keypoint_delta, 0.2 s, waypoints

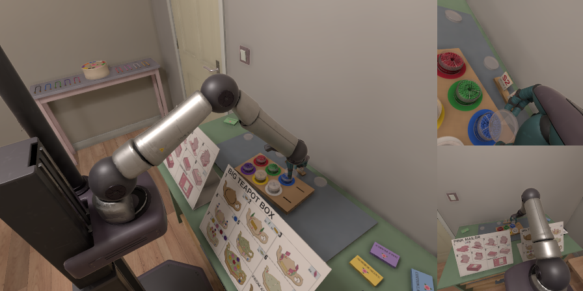R 265 724 705, 1 100 0, 46 0 89, 48, tips 15 15 124, 24 78 125, 6 77 125, -10 42 56, -22 42 51. Base. Camera 816, -4 62 78, 100 7 0

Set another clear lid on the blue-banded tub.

R490510506506499511490499487t501513498i499492499m499495498r500500500l501500500 B500500500
